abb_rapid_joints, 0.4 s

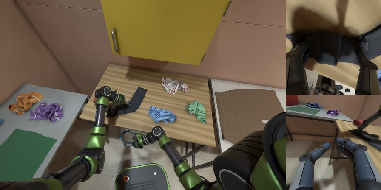R joints -18 -17 95 72 -80 -13, 367 80 800, 48 85 -21, 87 -42 26, 14, tips 0 -16 145, 12 15 147, -12 15 147. L joints -8 15 87 38 -87 111, 566 79 799, 1 -1 -100, 17 -98 1, 119, tips 0 69 147, 12 -67 148, -12 -68 148. Torso joints 600. Base. Head -9 54. Camera 103 -11 1595, 57 -9 -81, -15 -99 0
T_ROB_R: MoveAbsJ [-18.4,-17.0,95.2,72.5,-80.1,-13.0], vmax, fine, tool0;
T_ROB_R: g_MoveTo 13.8;
T_ROB_R: Set_thumb [0.0,-15.8,145.4];
T_ROB_R: Set_index [11.5,15.1,146.7];
T_ROB_R: Set_middle [-11.5,15.1,146.8];
T_ROB_L: MoveAbsJ [-8.4,15.2,86.5,38.1,-87.1,111.3], vmax, fine, tool0;
T_ROB_L: g_MoveTo 119.2;
T_ROB_L: Set_thumb [0.0,68.8,147.3];
T_ROB_L: Set_index [11.5,-67.1,148.1];
T_ROB_L: Set_middle [-11.5,-68.0,148.0];
Set_torso [599.7];
Set_base [0.0,0.0,0.0];
Set_head [-8.7,54.5];

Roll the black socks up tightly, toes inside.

T_ROB_R: MoveAbsJ [-18.4,-17.1,95.3,72.5,-80.0,-13.0], vmax, fine, tool0;
T_ROB_R: Set_thumb [0.0,-16.6,146.0];
T_ROB_R: Set_index [11.5,15.2,146.8];
T_ROB_R: Set_middle [-11.5,14.6,146.9];
T_ROB_L: MoveAbsJ [-8.2,15.3,89.6,38.2,-90.6,113.1], vmax, fine, tool0;
T_ROB_L: g_MoveTo 120.1;
T_ROB_L: Set_thumb [0.0,68.8,146.3];
T_ROB_L: Set_index [11.5,-68.0,147.1];
T_ROB_L: Set_middle [-11.5,-68.7,148.1];
Set_base [0.2,0.0,0.0];
Set_head [-8.7,54.4];
